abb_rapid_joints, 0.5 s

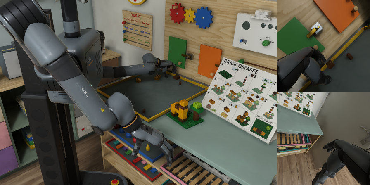R joints 1 147 -42 144 -17 -12 145, 395 -315 871, 0 0 -100, 100 0 0, 96, tips 17 -13 122, 29 106 123, 6 107 125, -18 107 121. L joints -17 30 20 98 -1 -38 36, 453 649 755, 28 31 -91, -72 -56 -41, 50, tips 17 -14 123, 27 -80 124, 6 -80 124, -13 -40 67. Torso joints 565. Base. Camera 438 -987 1464, -11 88 -47, 99 12 -1
T_ROB_R: MoveAbsJ [1.1,146.5,-42.1,143.7,-16.8,-11.7,145.1], vmax, fine, tool0;
T_ROB_R: g_MoveTo 96.0;
T_ROB_R: Set_thumb [16.8,-12.7,121.9];
T_ROB_R: Set_index [29.1,106.0,123.5];
T_ROB_R: Set_middle [5.6,107.0,124.6];
T_ROB_R: Set_ring [-18.0,106.8,121.1];
T_ROB_L: MoveAbsJ [-16.8,30.0,20.4,98.4,-1.3,-38.1,36.3], vmax, fine, tool0;
T_ROB_L: g_MoveTo 49.9;
T_ROB_L: Set_thumb [17.1,-13.6,123.4];
T_ROB_L: Set_index [26.6,-80.0,124.3];
T_ROB_L: Set_middle [5.6,-79.8,124.3];
T_ROB_L: Set_ring [-13.1,-40.0,66.8];
Set_torso [565.0];
Set_base [0.0,0.0,0.0];

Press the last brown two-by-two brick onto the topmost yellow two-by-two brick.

T_ROB_L: MoveAbsJ [-14.0,29.8,20.0,94.1,-2.5,-36.5,36.4], vmax, fine, tool0;
T_ROB_L: g_MoveTo 22.6;
T_ROB_L: Set_thumb [18.1,-37.2,120.4];
T_ROB_L: Set_index [25.7,-65.0,123.4];
T_ROB_L: Set_middle [5.6,-64.9,122.4];
T_ROB_L: Set_ring [-13.1,-40.0,64.8];
Set_base [0.1,0.0,0.0];
